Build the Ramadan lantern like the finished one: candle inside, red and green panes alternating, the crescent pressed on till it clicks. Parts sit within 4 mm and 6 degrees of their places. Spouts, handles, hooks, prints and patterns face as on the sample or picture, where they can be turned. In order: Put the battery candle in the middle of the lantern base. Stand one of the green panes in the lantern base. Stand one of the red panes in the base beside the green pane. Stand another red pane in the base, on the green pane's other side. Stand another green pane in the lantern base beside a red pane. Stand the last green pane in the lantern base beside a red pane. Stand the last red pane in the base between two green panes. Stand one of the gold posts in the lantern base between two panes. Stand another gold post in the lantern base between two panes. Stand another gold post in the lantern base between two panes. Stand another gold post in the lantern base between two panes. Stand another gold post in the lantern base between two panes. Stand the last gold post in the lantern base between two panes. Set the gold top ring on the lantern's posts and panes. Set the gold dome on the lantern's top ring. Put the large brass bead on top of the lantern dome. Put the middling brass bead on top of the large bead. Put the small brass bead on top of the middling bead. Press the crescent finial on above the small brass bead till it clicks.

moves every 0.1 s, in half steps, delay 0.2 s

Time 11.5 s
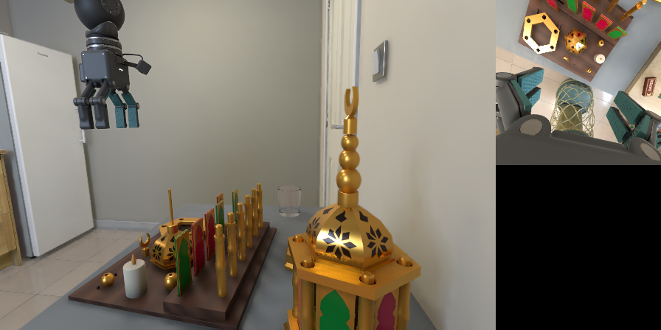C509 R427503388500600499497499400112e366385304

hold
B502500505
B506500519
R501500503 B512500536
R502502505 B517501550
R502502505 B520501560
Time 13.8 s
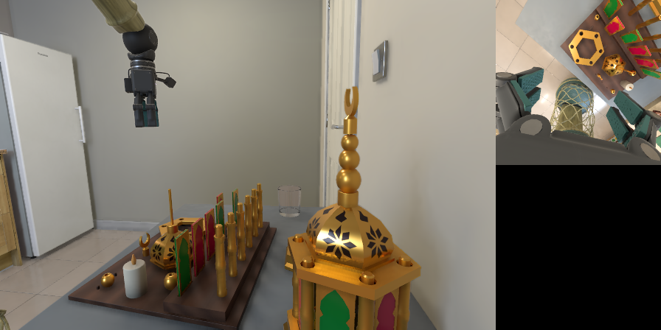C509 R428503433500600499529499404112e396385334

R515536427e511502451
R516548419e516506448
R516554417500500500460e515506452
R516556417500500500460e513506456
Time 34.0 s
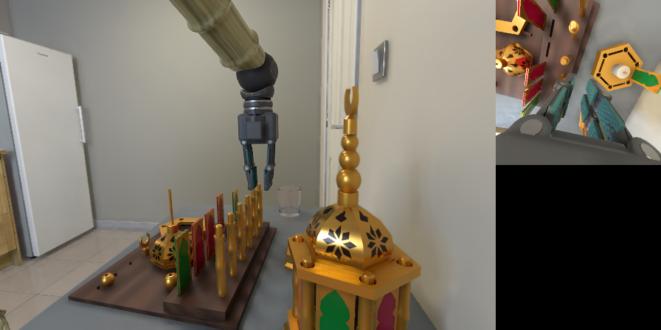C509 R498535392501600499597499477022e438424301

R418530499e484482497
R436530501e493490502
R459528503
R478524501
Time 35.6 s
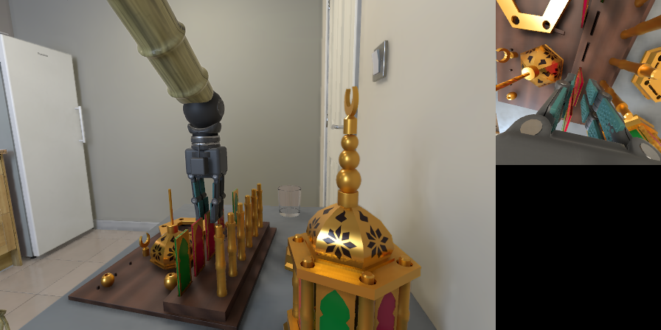C509 R475553392500600499597500476022e437422304

hold
R499498502500502500478
hold
R500500500500500500500
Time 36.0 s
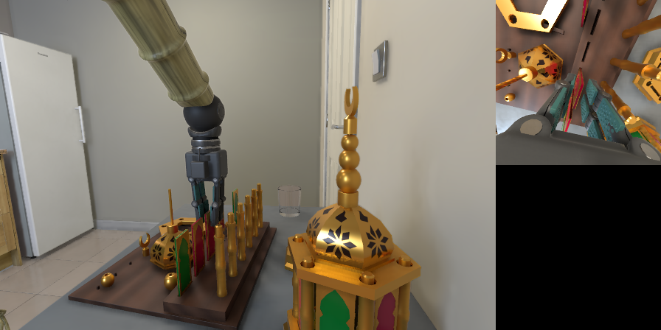C509 R475553392500600499597500475019e437423305

hold
hold
hold
R499482502e498498489
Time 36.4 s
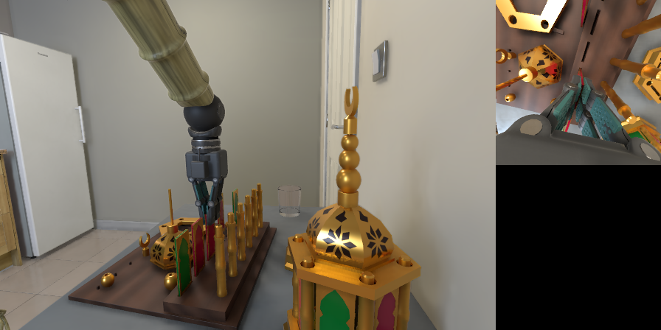C509 R475553392500600499597500475004e437423304

R499460502
R498440499500496500500
R498426499500490500500
R499410502500486500500e475476468
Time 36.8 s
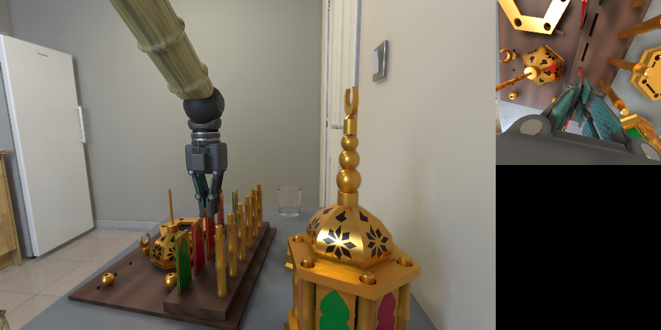C509 R475546392500600499597500476004e435420301

R501398503500484500500e474476465
R506392502499484502500e474476472
R516394503499482502500e478482478
R535406508500478500500e491492490
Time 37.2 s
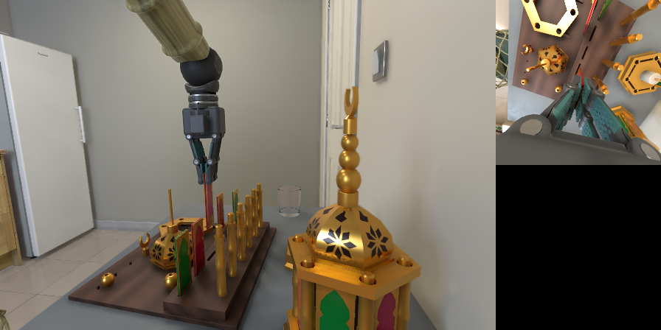C509 R475524392500600499599500488004e429414294

R554420510500476500500e503504503
R563450514500472500500e517516512
R565480514500468500500e528528518
R571504514500466500500e536538523
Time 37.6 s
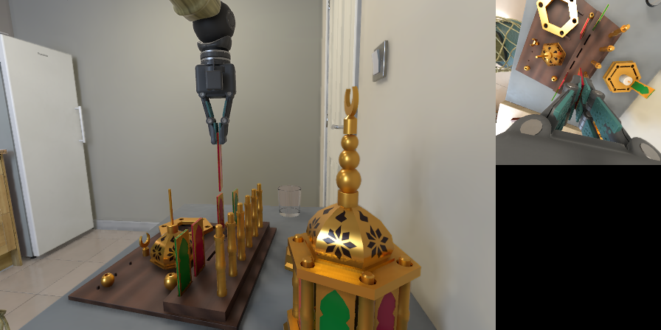C509 R485507394499600499600501506004e429415294

R579518515501464498500e541546529
R587532518501466498500e544552537
R593544520501468498500e546558544
R595550520499470497500e545562547
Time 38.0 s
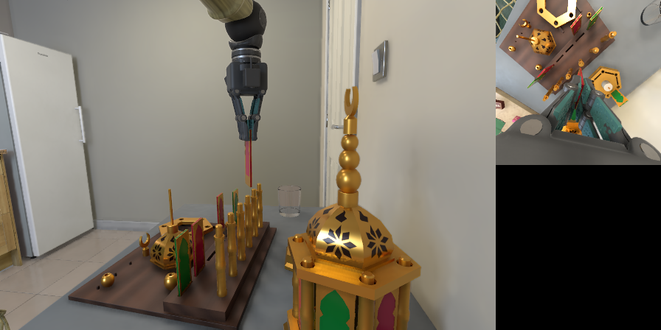C509 R503510397499600499595502532004e438425300

R593552520499470497500e544566551
R589550518501468498500e540566550
R583548516501466498500e533564550
R571546514501466496500e529560544
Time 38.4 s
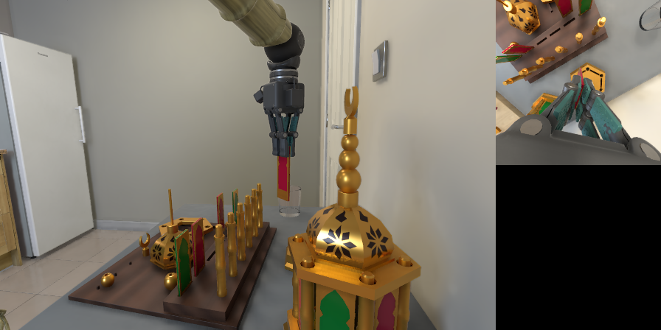C509 R523521401498600499584502554004e448439312

R562544515501468496500e524558540
R563548514501474498500
R565556514501484498500
R557562513499490497500
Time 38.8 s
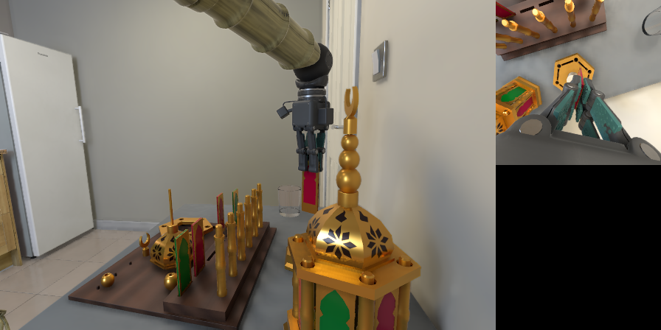C509 R538531404499600499569501572004e454453322

R543560511499494497500
R523546506499496497500
R509532503
R502514501501498498500
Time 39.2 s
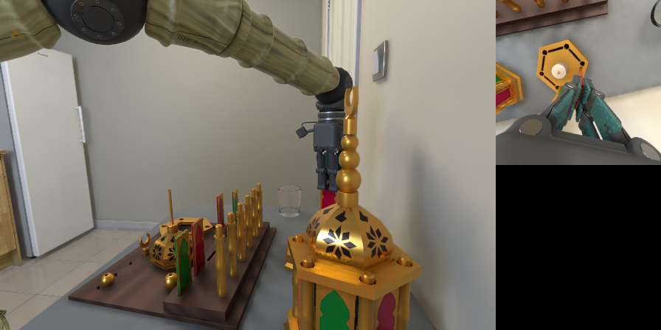C509 R548543406499600499565502576004e457465332

R500504500
hold
R499500502
hold
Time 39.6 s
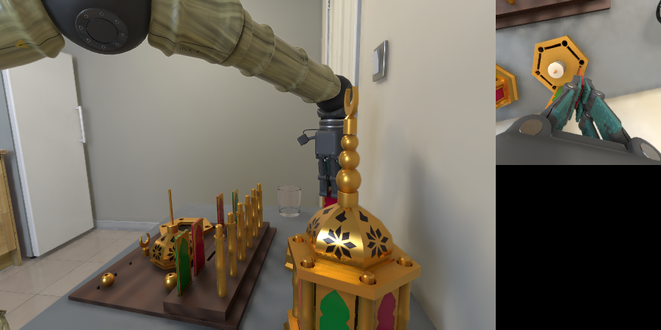C509 R548545406499600499564501577004e457466332

hold
R498504499
R498508499
R498516499
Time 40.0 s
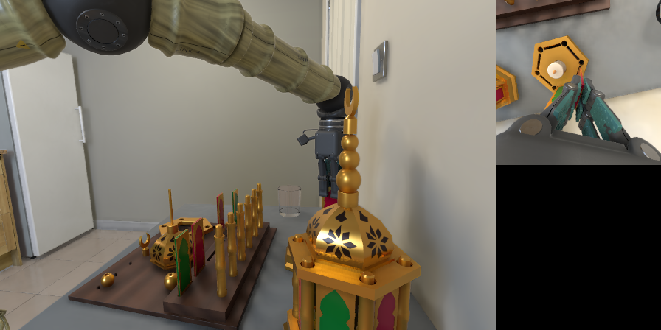C509 R548546406499600499564501577004e457466332

R500522500
R500526500
R499524502e502516494
R497512501
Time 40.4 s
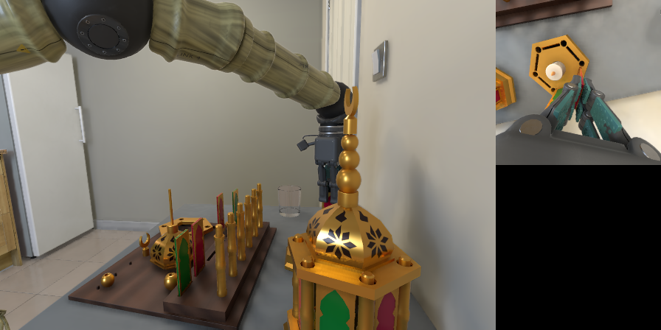C509 R548550406499600499564501577004e458468332

R500502500
R500500500
hold
R500500500500502500510
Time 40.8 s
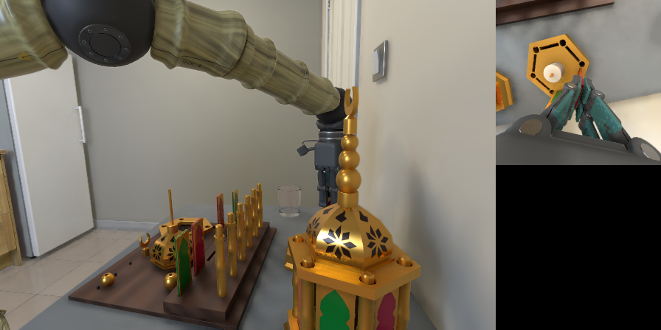C509 R548552406499600499564501577004e458469331

R500500500500502500504
hold
hold
hold
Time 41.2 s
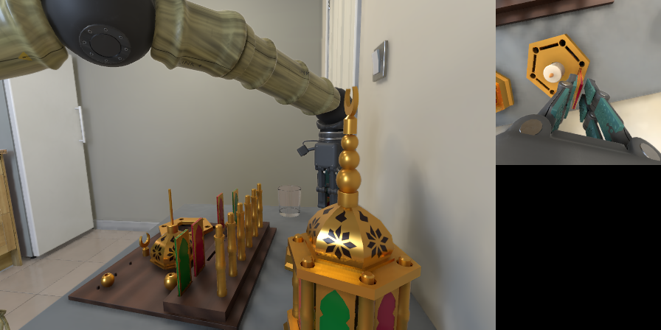C509 R548552406499600499565501576010e458469331

hold
hold
hold
hold
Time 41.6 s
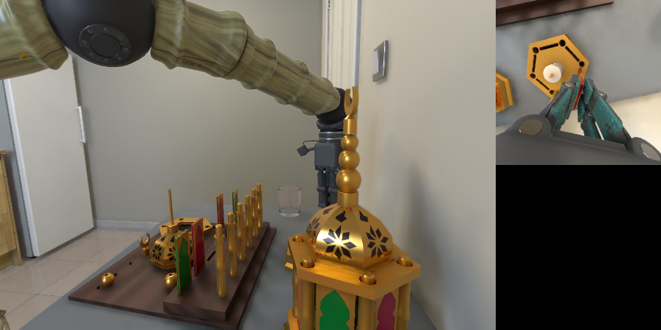C509 R548552406499600499565501576010e458469331

hold
hold
hold
hold
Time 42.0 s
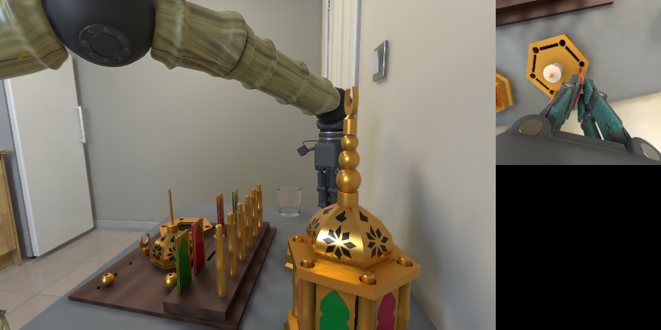C509 R548552406499600499565501576010e458469331

R500478500500500500504
R497456501
R486430504501508498500
R470420508500516500500
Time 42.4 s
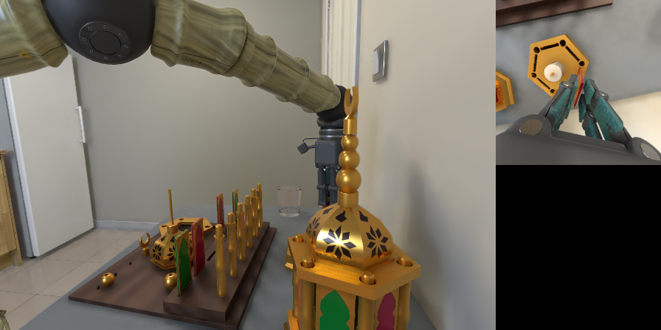C509 R548548406499600499565501576014e457467331

R444432514500518500500e485440471
R427456521500520500500
R432476519499526502500
R443488516499532502508
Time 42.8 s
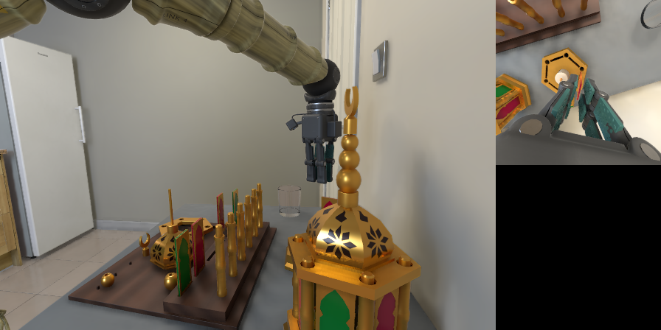C509 R537534409501600499575500567014e454453326

R447498518499534502500
R441500517501536503500
R429502520502536501500e486466487
R421504521500534500500e484464490
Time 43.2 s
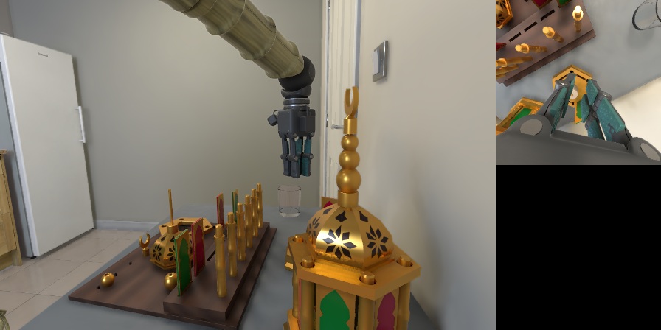C509 R525532413500600499589500545022e451445323

R415510525499534502500e482462498
R412510527499534502500e480460503
R419510525500534500500e481462506
R428510519500536500500
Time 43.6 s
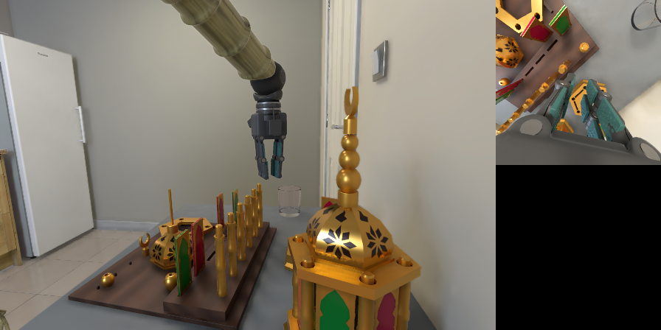C509 R506534418500600499598500520022e446436322

R439510517501536503500
R445512517501534503500
R443514516499528502500
R439516517500524500500e485480518
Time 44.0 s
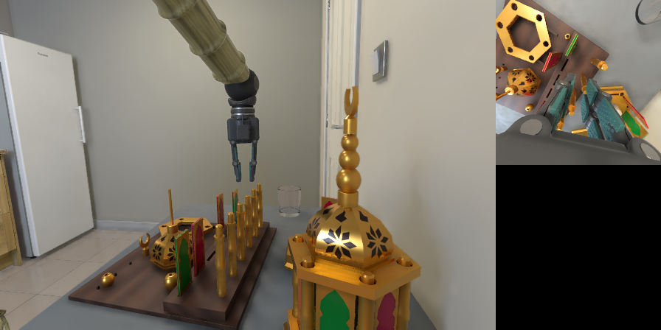C509 R492537422500600500600500493022e442429325

R439522517500516500500
R443530516499508502500
R462530512499504502500
R481524506500504500500
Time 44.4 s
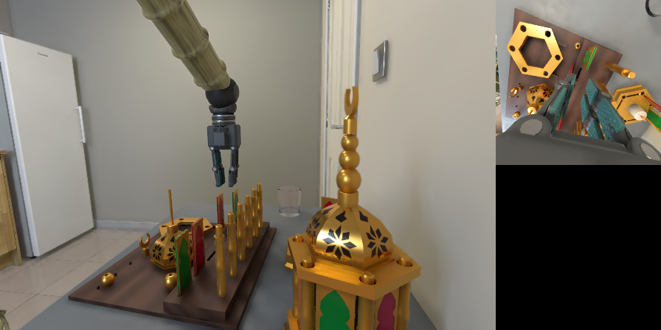C509 R479542426500600499598500481022e439425330

R493512502
hold
R500500500
hold
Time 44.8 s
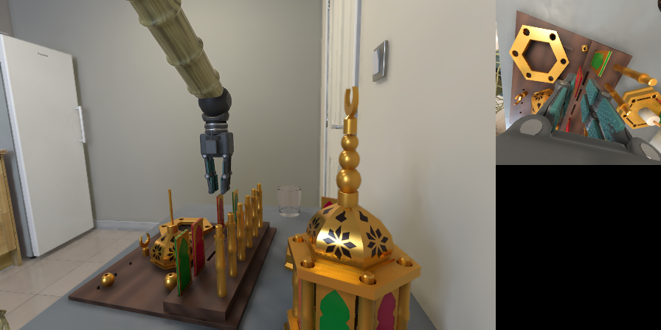C509 R477545426500600499598500479022e439425331

R500502500
R500506500
R499514502500498500500
R499524502
R500532500
R500532500e512520502
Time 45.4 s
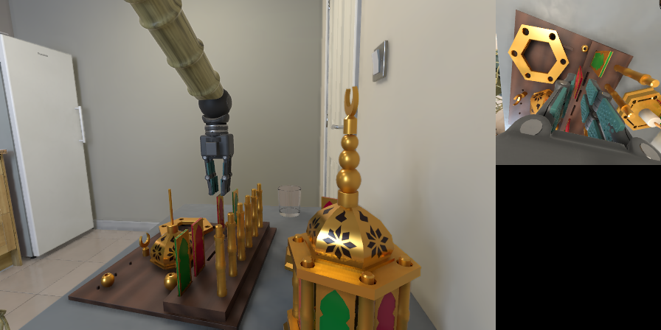C509 R477547427500600499598500480022e440426332

R500524500e510516501
R500512500
hold
hold
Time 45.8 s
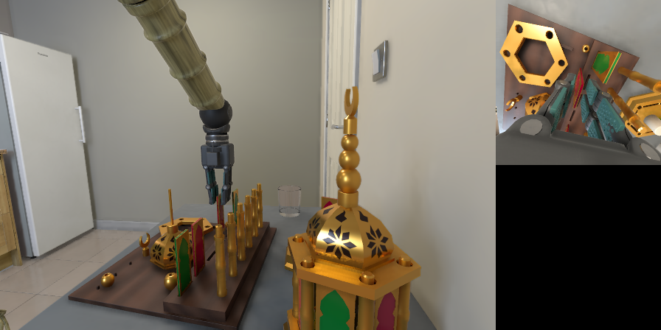C509 R477553426500600499598500480022e442429333

R500500500500500500478
hold
hold
hold
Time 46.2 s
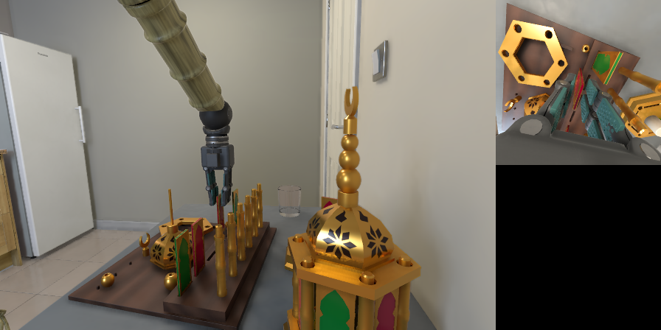C509 R477554427500600499598500480008e442429333

hold
hold
R498482499
R498462499
R500440500500504500500
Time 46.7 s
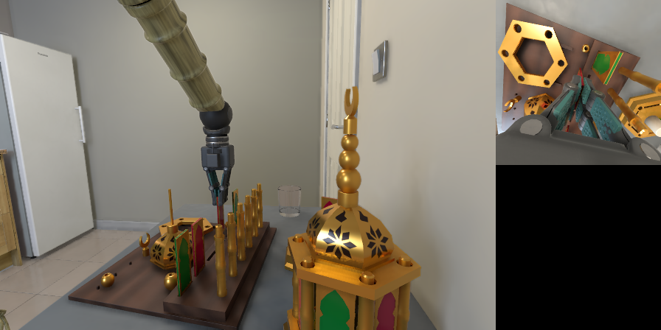C509 R477553427500600499598500480004e441429333

R500426500500508500500e481468483
R505412498500512500500e478464478
R513400492500514500500e475462474
R525400483499516502500
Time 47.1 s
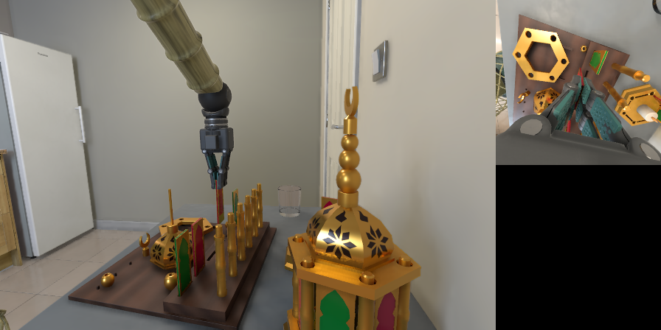C509 R477537426500600499597500474004e437421329

R536408475499518502500
R550426467500520500500
R557446463500524500500
R563462459500530500500e500498481
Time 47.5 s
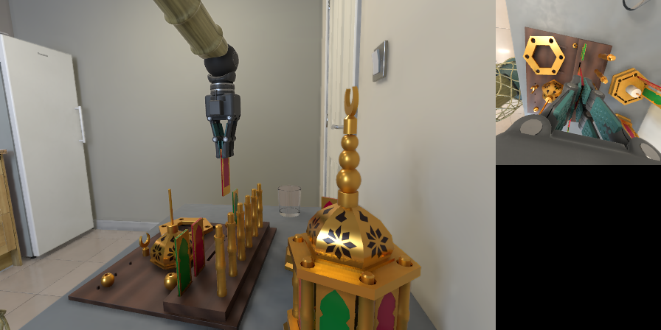C509 R485517421499600499592500461004e432415323

R566476455498532499500e503504484
R575490450498532499500e509512486
R582498446500532500500
R586504443501530498500
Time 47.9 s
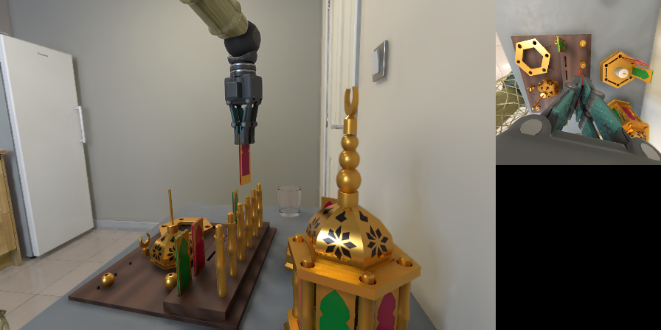C509 R500511411499600499581500441004e433416319

R586508441499528497500
R584512442499530497500
R582518446499532497500e525534496
R574524452498534499500
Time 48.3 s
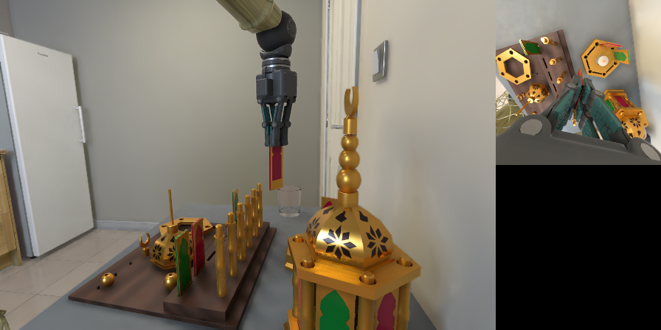C509 R519513398499600499565500424004e437421318

R564532457500534500500
R557542463501526498500
R555554464499520497500
R550574467499514497500
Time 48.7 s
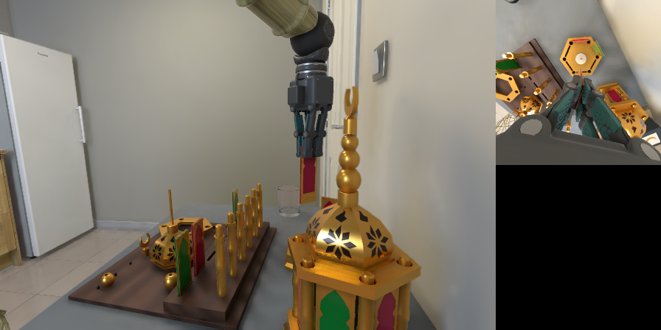C509 R534520388499600500545500411004e443429318

R541584474501510498500
R525582483500508500500e523548502
R512568491500506500500e519540500
R503550499501504498500e512524502
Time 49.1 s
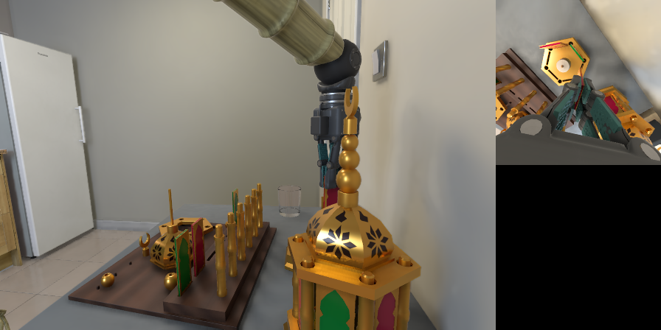C509 R543537382499600499536500407004e449440319

R500532500501504498500e506512502
R497514501e504506501
hold
R500498500
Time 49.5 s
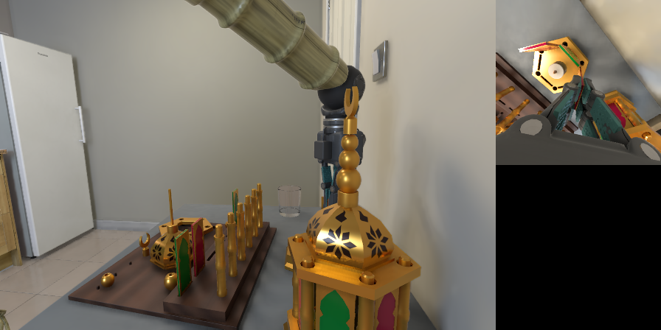C509 R544545381499600500534500406004e450444320

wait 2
R499504502
R497508501
R498516499
R500520500
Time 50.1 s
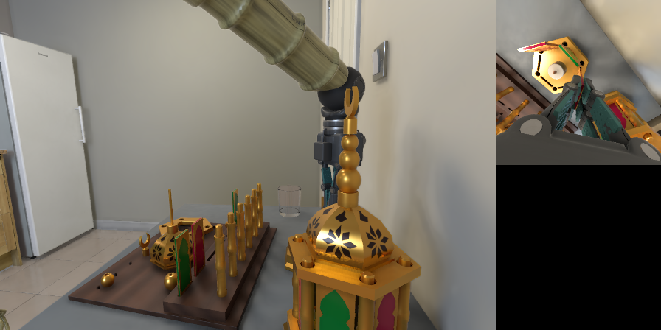C509 R544546381499600500534500406004e451444320

R500524500
R499524502
R499516502
R499504502500500500500
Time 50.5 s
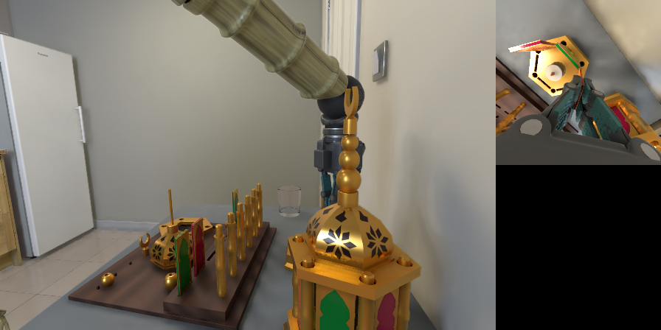C509 R544551381499600499534500406004e451447320

hold
hold
hold
R498500499500500500510
R498500499500500500504
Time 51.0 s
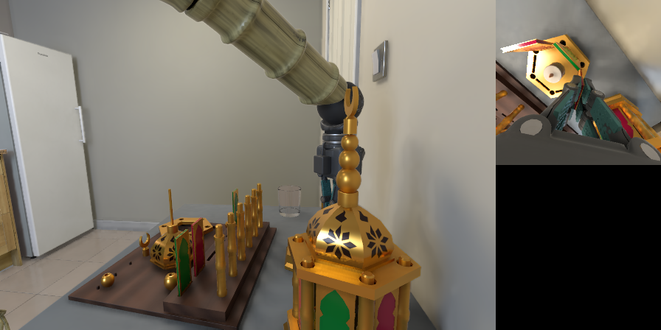C509 R544552381499600499534499406004e452447321

hold
hold
hold
hold
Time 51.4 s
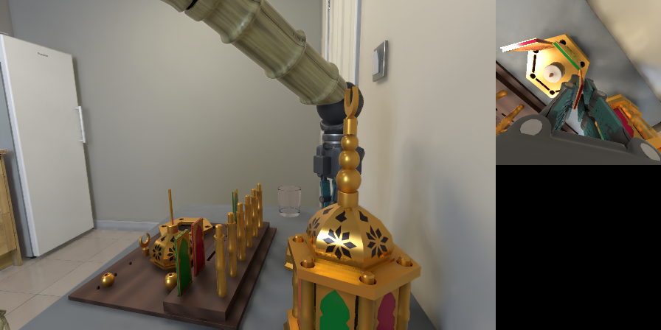C509 R543552381499600499534499406010e452447321

hold
R499478502500500500504
R499456502
R491432507500494500500e488470492
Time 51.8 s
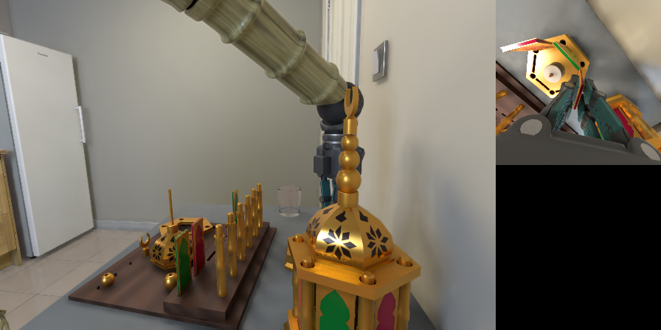C509 R544551381499600499534499406014e451446321

R481420519500488500500e482462492
R461428537500486500500e478454503
R445448555500486500500e477454511
R447468556500478500500e483468511
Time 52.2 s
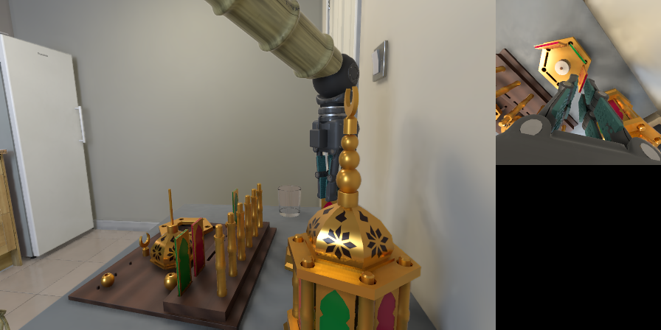C509 R539536386500600499540500409014e447438320

R454484546499470502508e491484507
R455494544499466502500e494488506
R451498551500466500500e492486510
R438500563500466500500e490486516
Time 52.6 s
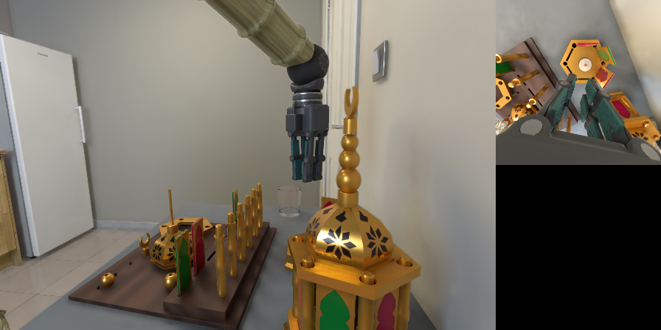C509 R528531396500600499558499419022e444432322

R429502569499468502500e491488520
R428506572499468502500
R429508570502468501500
R432508567502468501500
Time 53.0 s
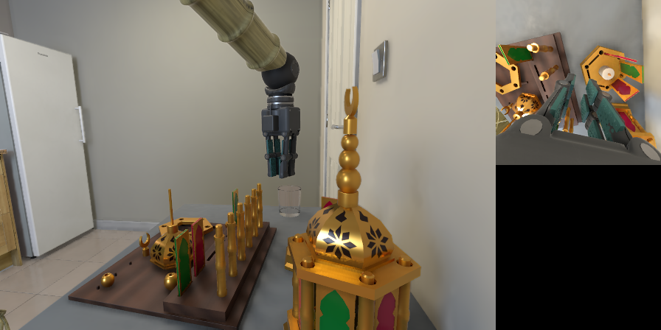C509 R514532411500600498577499436022e442429327

R438508561500466500500
R447510554500466500500e502506520
R454512547502468501500
R452518547501474503500
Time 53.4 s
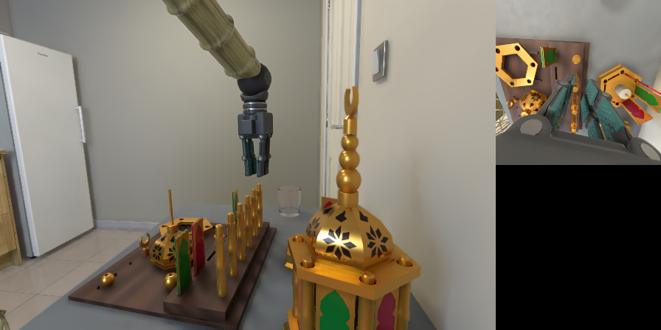C509 R500534425500600499591499458022e441428332

R449524550499482502500
R452534547500488500500
R462540535500492500500
R481536519
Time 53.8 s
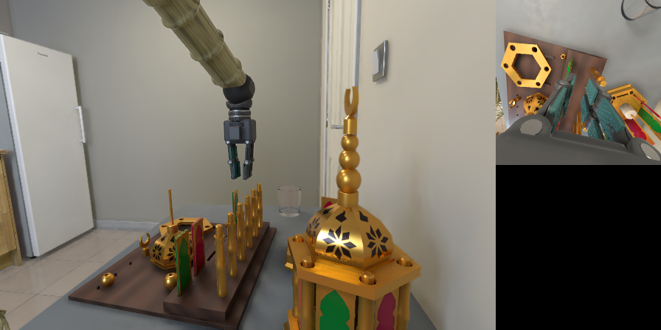C509 R490539435500600499596500472022e441429339

R490528509502496501500e508516507
R497514503e507512498
R500504500e503504497
Re503502499
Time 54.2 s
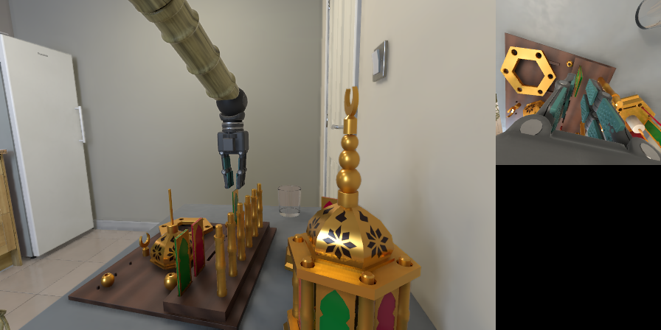C509 R487545438500600499597500475022e442432342

hold
hold
R498506499
R498514499
R499526502
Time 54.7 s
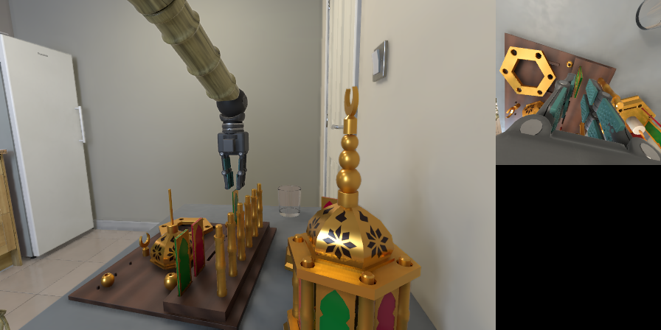C509 R487545438500600499597500475022e442432342

R500532500
R500530500
R500522500
R500512500
